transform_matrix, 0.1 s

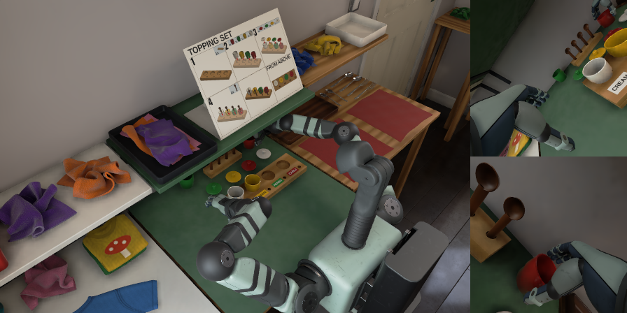R 729 -245 49, 26 0 -97, 97 0 26, 76, tips 13 -5 104, 17 84 105, 3 84 105, -11 85 102. L 452 158 124, 25 0 -97, -97 1 -25, 81, tips 12 8 104, 18 -86 105, 3 -87 105, -10 -87 103. Base. Camera -198 677 1165, 54 -49 -69, -68 -74 -1
right matrix: 0.003 0.966 0.258 0.729 1.000 -0.004 0.004 -0.245 0.005 0.258 -0.966 0.049; gripper: 0.076; thumb: 0.013 -0.005 0.104; index: 0.017 0.084 0.105; middle: 0.003 0.084 0.105; ring: -0.011 0.085 0.102
left matrix: -0.007 -0.968 0.250 0.452 -1.000 0.008 0.001 0.158 -0.003 -0.250 -0.968 0.124; gripper: 0.081; thumb: 0.012 0.008 0.104; index: 0.018 -0.086 0.105; middle: 0.003 -0.087 0.105; ring: -0.010 -0.087 0.103
base: 0.000 0.000 0.000

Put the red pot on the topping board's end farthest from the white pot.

right matrix: 0.003 0.966 0.258 0.730 1.000 -0.004 0.004 -0.245 0.005 0.258 -0.966 0.040; thumb: 0.013 -0.006 0.105; index: 0.018 0.084 0.105
left matrix: -0.007 -0.968 0.251 0.452 -1.000 0.008 0.000 0.158 -0.002 -0.251 -0.968 0.124; thumb: 0.012 0.009 0.104; index: 0.018 -0.087 0.105; middle: 0.003 -0.088 0.105
